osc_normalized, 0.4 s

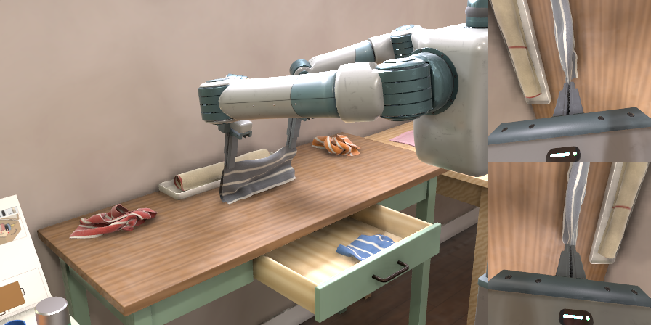R 766 -120 995, 21 0 -98, 98 -1 21, 2. L 769 147 995, 20 0 -98, -98 1 -20, 2. Base. Camera -589 1182 1622, 73 -59 -34, -64 -77 -4

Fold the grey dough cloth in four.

[-0.178, 0.000, -0.216, -0.005, -0.358, -0.008, 0.98, -0.180, 0.003, -0.215, -0.002, -0.347, -0.001, 0.96, 0.000, 0.000, 0.000]
